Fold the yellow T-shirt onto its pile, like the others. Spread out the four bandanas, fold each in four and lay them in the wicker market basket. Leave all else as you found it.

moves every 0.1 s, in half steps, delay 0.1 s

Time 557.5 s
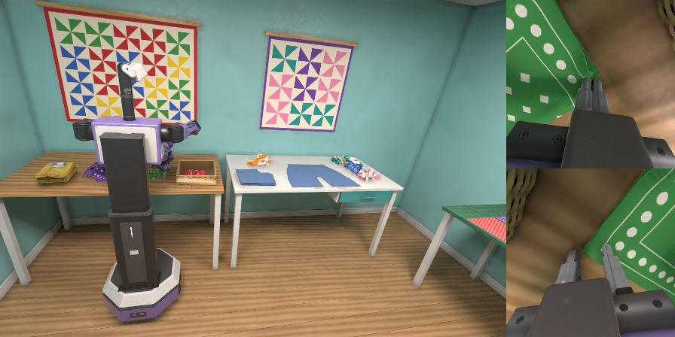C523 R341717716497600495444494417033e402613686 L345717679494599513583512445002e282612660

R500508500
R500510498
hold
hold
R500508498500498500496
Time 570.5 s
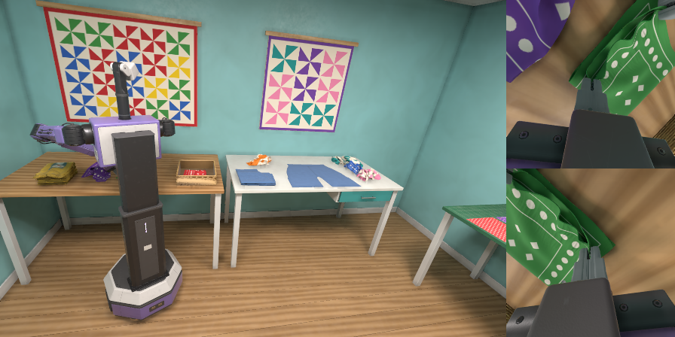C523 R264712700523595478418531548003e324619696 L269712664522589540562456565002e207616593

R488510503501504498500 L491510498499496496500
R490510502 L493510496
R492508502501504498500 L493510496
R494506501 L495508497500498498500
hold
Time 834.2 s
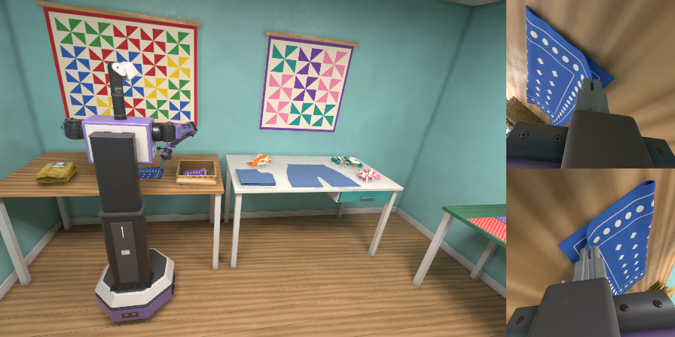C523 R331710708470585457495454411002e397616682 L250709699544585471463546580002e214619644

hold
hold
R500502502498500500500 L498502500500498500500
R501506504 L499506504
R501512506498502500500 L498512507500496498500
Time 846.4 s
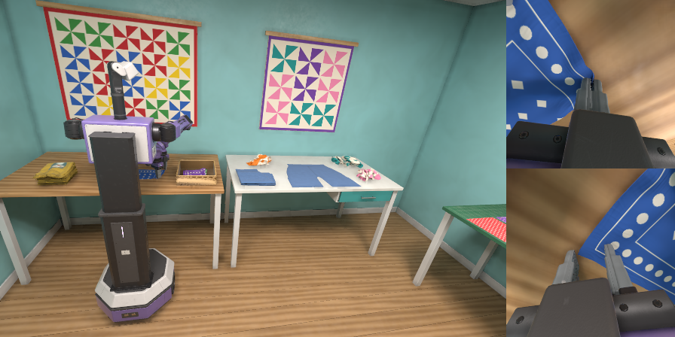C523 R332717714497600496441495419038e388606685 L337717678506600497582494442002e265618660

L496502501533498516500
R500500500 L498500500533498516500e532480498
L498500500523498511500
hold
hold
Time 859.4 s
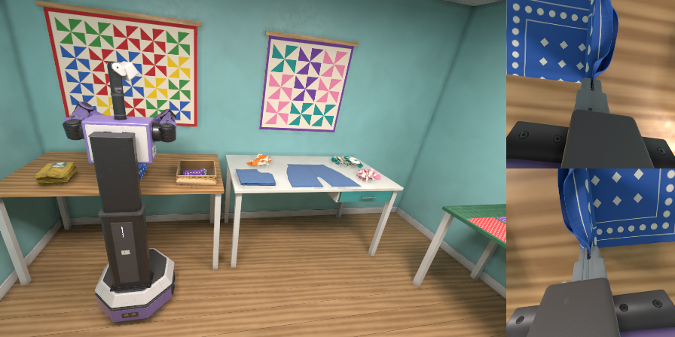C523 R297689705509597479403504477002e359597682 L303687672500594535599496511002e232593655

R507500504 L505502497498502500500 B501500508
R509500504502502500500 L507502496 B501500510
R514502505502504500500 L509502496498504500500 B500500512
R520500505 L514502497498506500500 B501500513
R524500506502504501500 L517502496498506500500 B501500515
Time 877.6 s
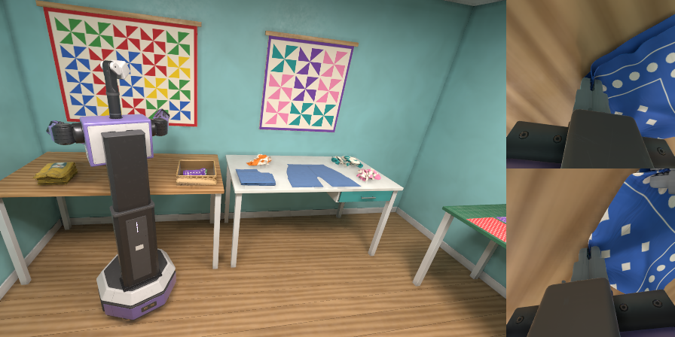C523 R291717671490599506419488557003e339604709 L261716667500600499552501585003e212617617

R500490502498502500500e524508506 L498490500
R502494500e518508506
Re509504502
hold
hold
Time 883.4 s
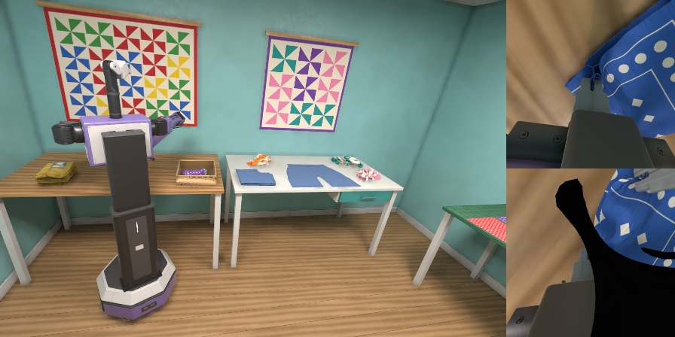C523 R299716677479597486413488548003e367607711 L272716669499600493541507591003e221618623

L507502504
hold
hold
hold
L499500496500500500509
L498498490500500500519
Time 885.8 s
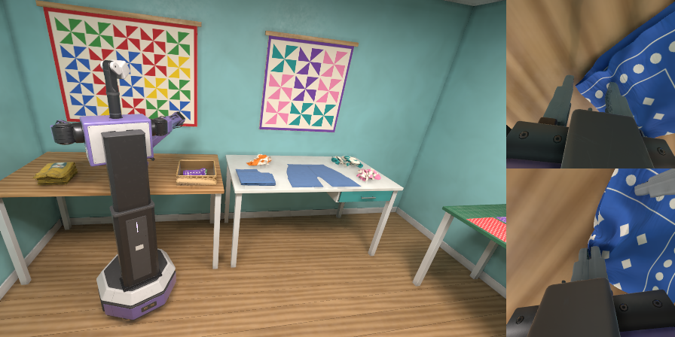C523 R299716677479597486413488548003e367607711 L271714664499600493541507591045e217616621

L499504490517500494497
L500506492522500490500
L503508495524500490500
L503510497518500491500
L502510500
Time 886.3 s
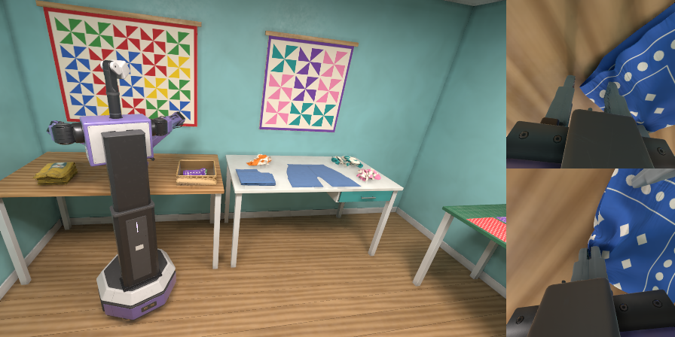C523 R299716677479597486413488548003e367607711 L271715662504600508540491591042e211617615

hold
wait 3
L500500500
L500502500
L500506500
L500508500
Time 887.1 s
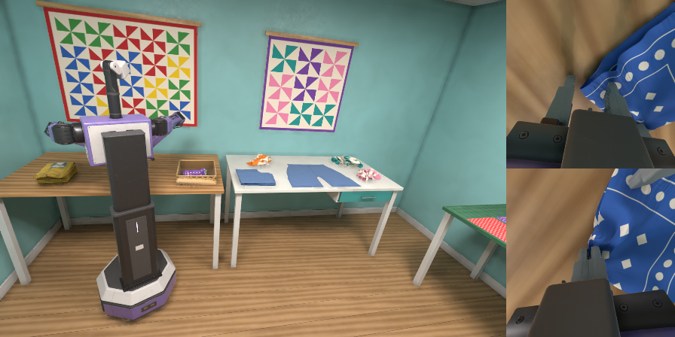C523 R299716677479597486413488548003e367607711 L271717662506599511541488591042e210618615

L500508502
hold
hold
L500506502
L500504502501500498496
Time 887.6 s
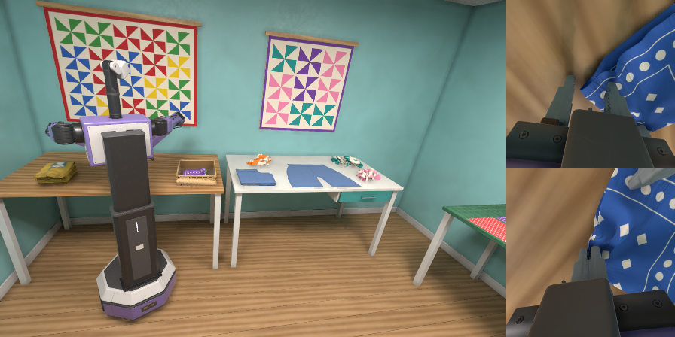C523 R299716677479597486413487548003e367607711 L271717662505599510541489591042e211618615

L501504504
L501504506503500497496
L504504507
L504504509504500499493
L504504509506500499500
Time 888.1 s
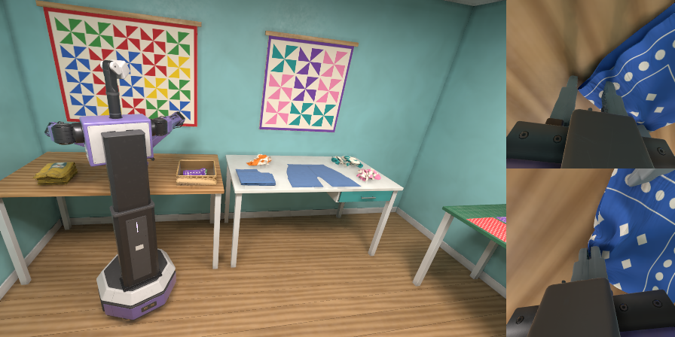C523 R299716677479597486413488548003e367607711 L272717663506599511541488591028e211618615

L502504510505500497497
L502504508505500497500
L502504508503500497494
L504504509505500497500
L504504509503500497497
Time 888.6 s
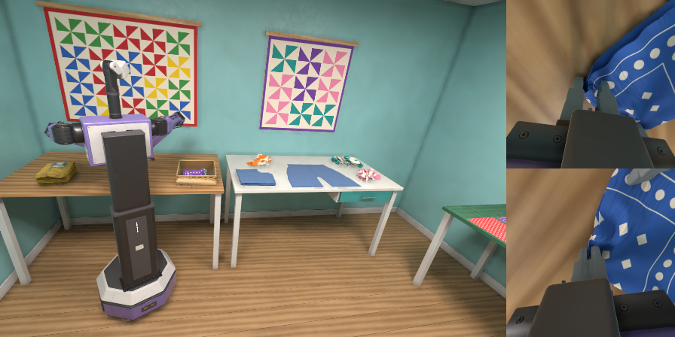C523 R299716677479597486413488548003e367607711 L272717664507599514540485590021e210619614

L504504509505500497500
L504504507504500499495
L502502508502500500500
L502502508498500500496
L502504508494500501500
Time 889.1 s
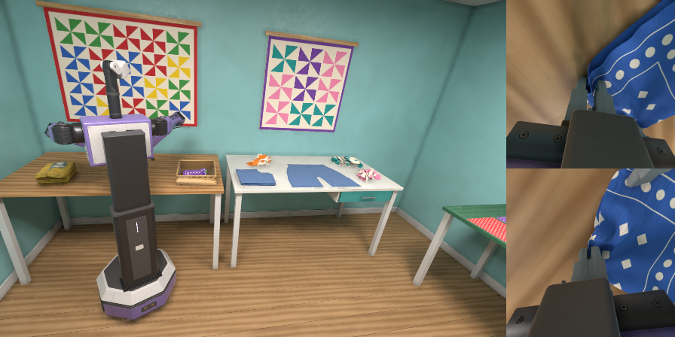C523 R299716677479597486413488548003e367607711 L273717665508598516540482590010e210619614

L503504505492500502495
L503504505490500502495
L503504505492500502500
hold
L500506502
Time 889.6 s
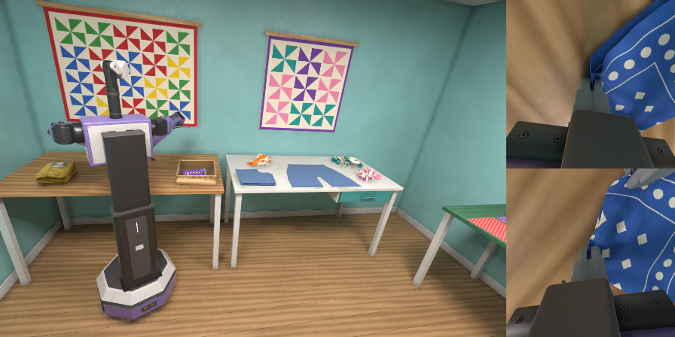C523 R299716677479597486413488548003e367607711 L273717667506599511540487591003e213619617

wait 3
R500502502 L500502500
R500500502 L498498500498500500500
L498490500498500499500
R500498500 L496484501496498499500
R500496500 L496480499
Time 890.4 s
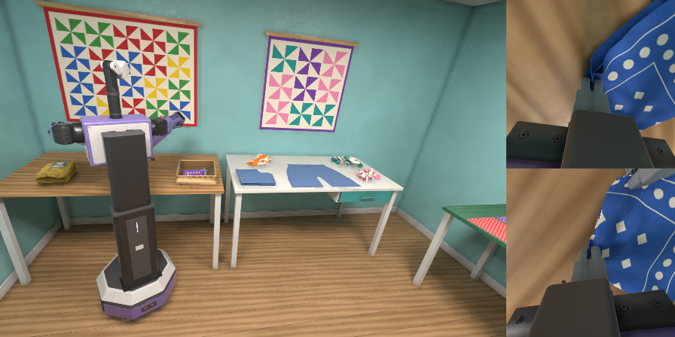C523 R299716677479597486413488548003e367606711 L273716667506599510540488591003e213619617

R500496500498502499500 L496480501498498499500
L498482500498500499500
R500498500 L498486500498500499500
hold
hold
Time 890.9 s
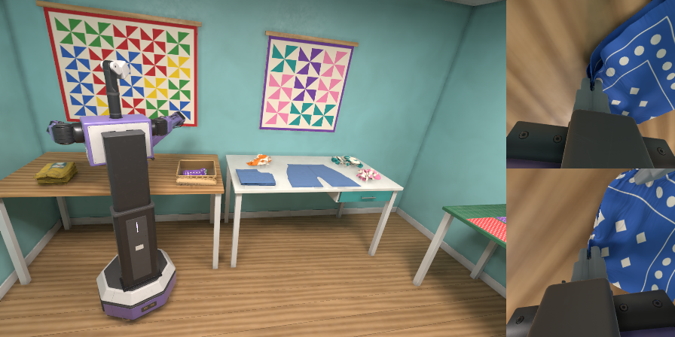C523 R299715677479597485414489549003e368606711 L273712667507599508539490591003e212616617

hold
R500492500500502500500 L498494500498496499500
R499484502500504500500 L497486503497494497500
R498470507500506500500 L495476505496492493500
R496460509500508498500 L494468508496490491500
R494448516500512498500 L490456511495486489500
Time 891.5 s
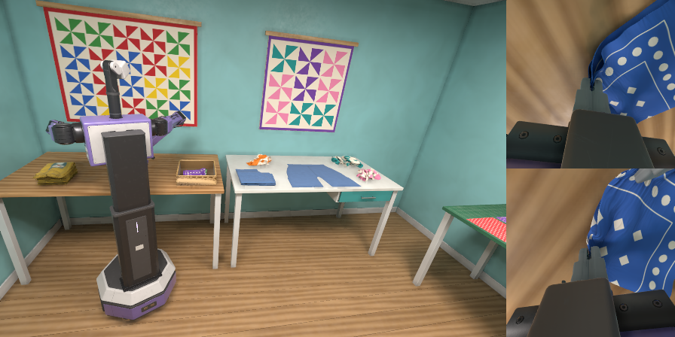C523 R299712677479597486415489551003e369605711 L272710668509599507536490593003e211615616

R490440519500514498500 L487448516493482489500
R489436523500514498500 L486442520493480489500
R487436524498512499500 L483442523493480489500
R486436526496512499500 L484440527496480491500
R485438529496512499500 L484440527496482491500
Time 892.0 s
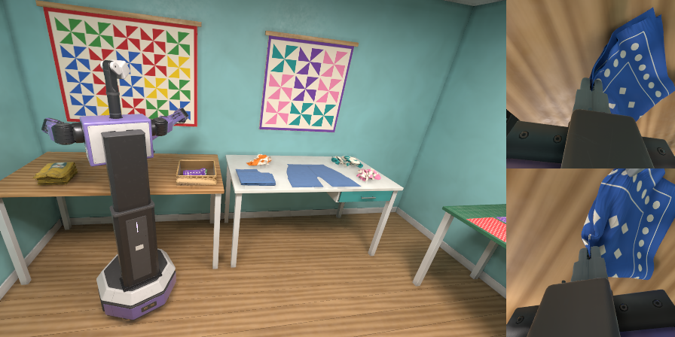C523 R297698682478597487420490559003e376597709 L269698672517598504522492597003e207611612

R483436529496514499500 L484438527496482491500
R483436529498514499500 L484438527496482491500
R484434525498514499500 L485438522496482491500
R486434520496512499500 L486434518496482493500
R487432516496510501500 L489432513497484495500
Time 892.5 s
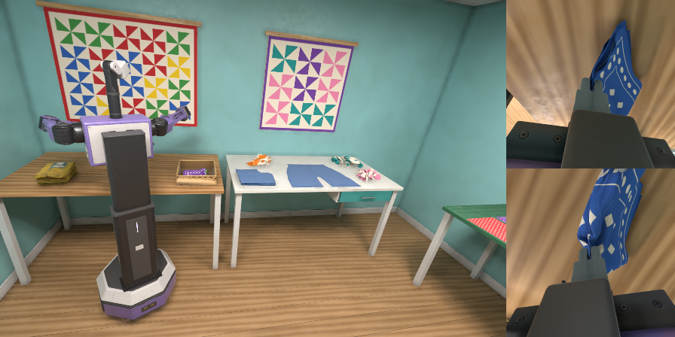C523 R294685688477596487426492567003e379593708 L266685677523597504509494599003e205607611

R491432513498508500500 L490432509499488496500
R490430511498508500500 L492432508499490496500
R492430508498508500500 L491432506499490496500
R490428509498508500500 L491430506499490496500
R491430506498506500500 L491430504501492496500
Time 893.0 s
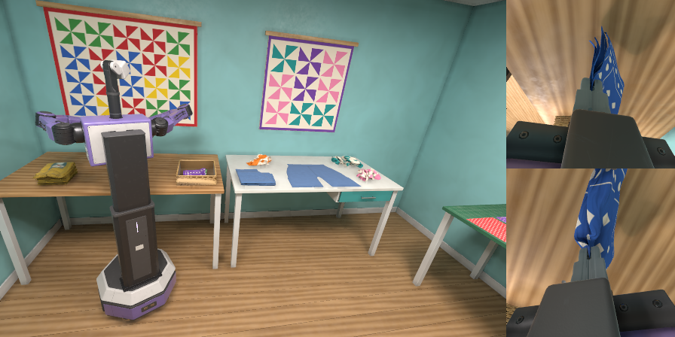C523 R291670691476596486431493572003e383589706 L264670679526596505499495600003e204601609

R491430506499506502500 L491428504501492498500
R493432504499506502500 L493430504500492498500
R495438503499506502500 L495436503500492498500
R497446503498506500500 L497446503500492498500
R497460503 L496460501
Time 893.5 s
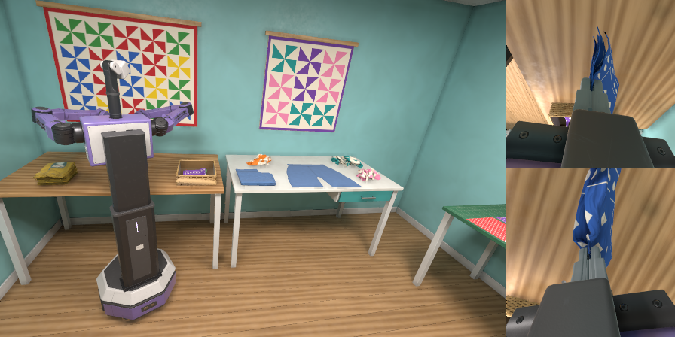C523 R290655692474595486435493575003e386585703 L262655680528596507492495600003e202594606

R496470501 L496470501500496498500
R498484499 L498482499
R500492498
hold
L500500500
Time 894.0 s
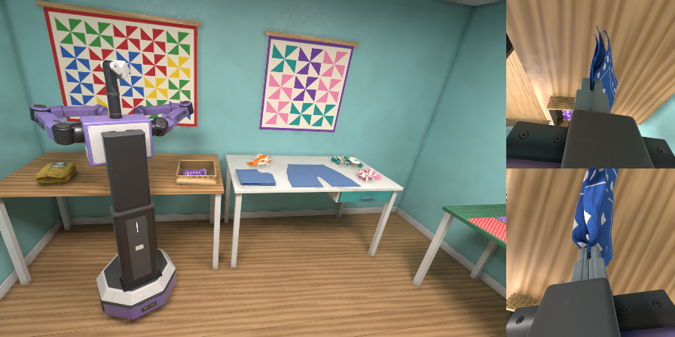C523 R289648692473595486436493576003e387583703 L262648680529595508489495599003e202591605

hold
hold
hold
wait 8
B500500497
B499500488
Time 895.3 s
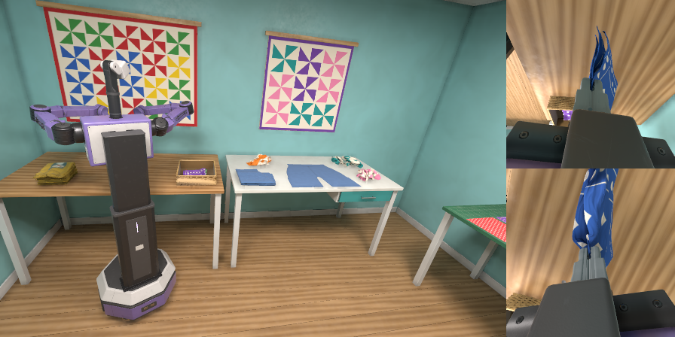C523 R289649692473595486436493576003e387583703 L262648681529595508489495599003e202591605

B497500475
R502500501500502500500 B495500463
R506498500 L506498500 B494500453
B493500443
B492500435
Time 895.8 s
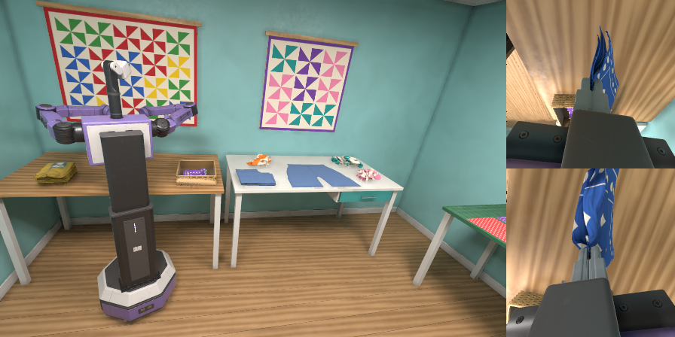C523 R303648694472595489445493583003e403583690 L274648685530595504501495600003e207591619

R502500500 B491501428
B491501423
B490501419
L502500500 B490501417
B490501417
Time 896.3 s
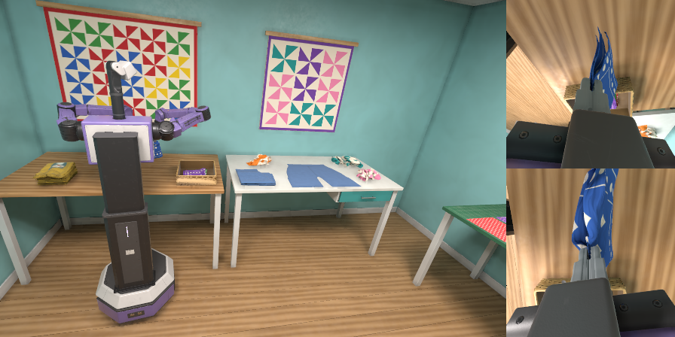C523 R331649691470595496467493594003e426583667 L301648690530595497525495597003e219591640

B490501419
B490501422
B491501427
B492501434
B493501442
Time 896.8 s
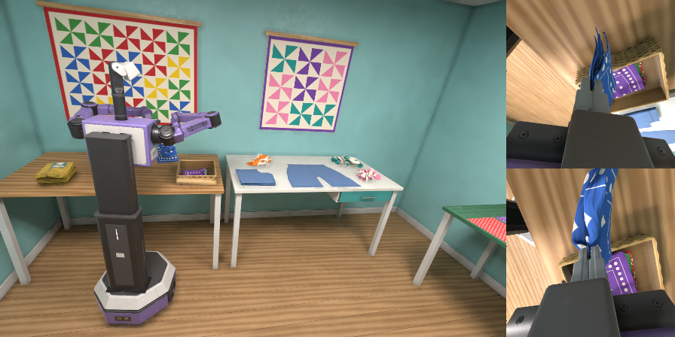C523 R365648678470595506497493600003e449583622 L336648686527595488553495585003e244591665

B494500451
L496500501 B496500462
B497500473
R497500503 B498500485
L494500501 B501500491
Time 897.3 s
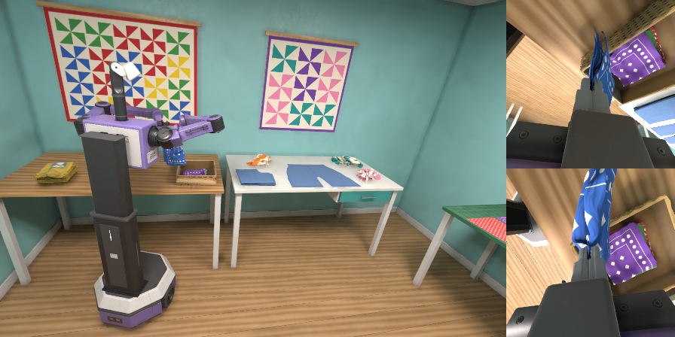C523 R378648669471595510511493599003e453583606 L351648681525595484564495576003e255591672

B508500483
L498500500 B518500465
R503502503 B526499447
B530499439
L509502504 B530499439
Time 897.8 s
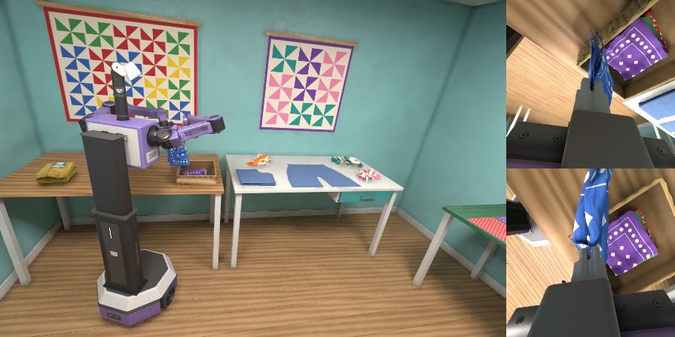C523 R389648670473595513523493597003e458583597 L364648684524595482573495568003e271592689

R503500497 B525499450
B516499466
L493496496 B506500486
R491496496 L491496496
hold
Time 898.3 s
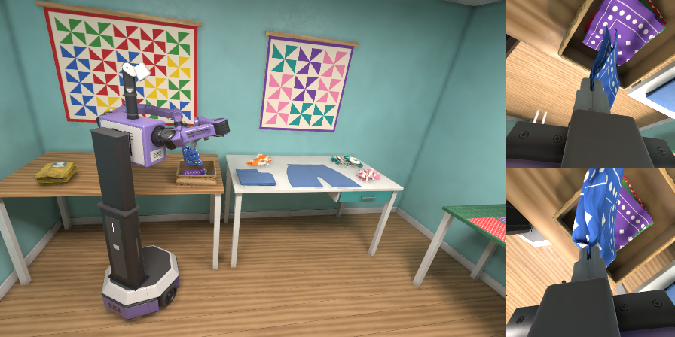C523 R405649669474595516535493593003e461583589 L381649688521595478581496558003e285591701

hold
hold
hold
hold
R500498498
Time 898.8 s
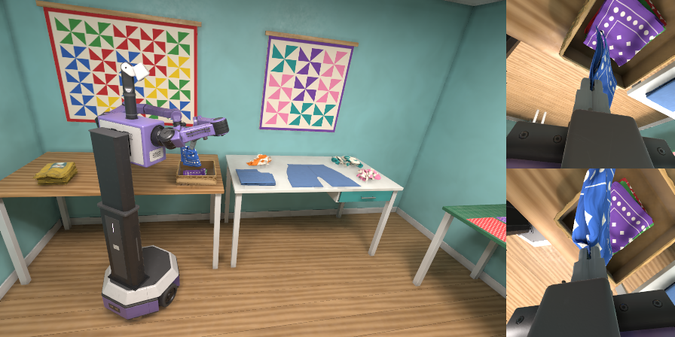C523 R403649670475595516535493594003e461583590 L380649688521595479581495559003e284591701

hold
hold
hold
hold
hold
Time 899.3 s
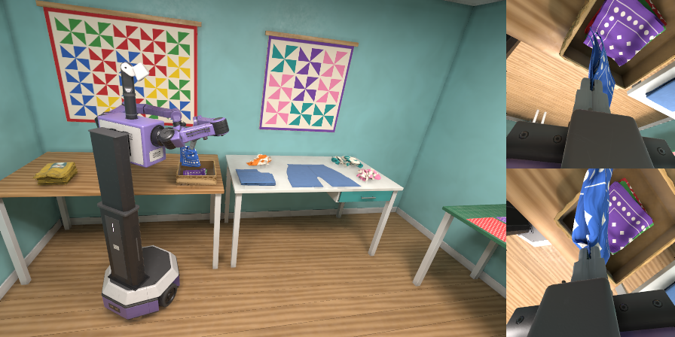C523 R403648670475595516535493594003e461583590 L379648687521595479581495559003e284591701

hold
R502500508500498500500 L500500502500498500500
R504500517500494500500 L502500508500494500500
R508500531500492500500 L505500513502490500500
R510500541502488500500 L505500519502486500500
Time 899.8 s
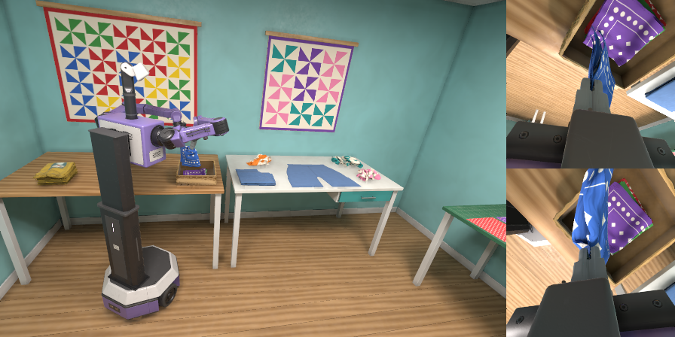C523 R403649671474595516533493594003e461583591 L380648688521595479580495560003e284592701

R513500552502484500500 L506500523502482500500
R515500560502482500500 L507500529502478500500
R517500568502480500500 L510500531502476500500
R518500570504478499500 L510500532504474499500
R518500570504478499500 L510500532504474499500
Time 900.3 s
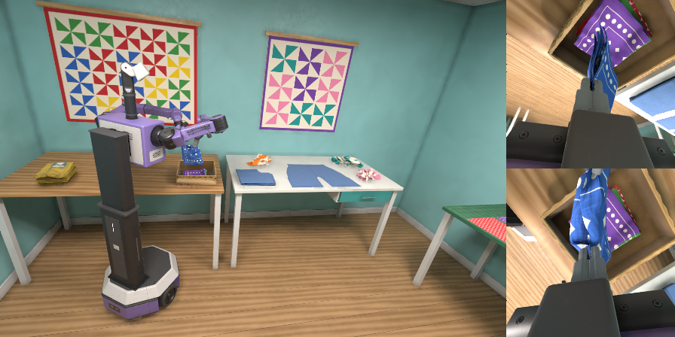C523 R407649684473595513520493598003e457581603 L382649694525596484569494572003e284591701

R517500568504476499500 L508500533504472499500
R517500568504476499500 L509500535504472499500
R515500568504474499500 L509500535504470499500
R516502570504474499500 L507502537504468499500
R516504570504472499500 L507502537503466497500
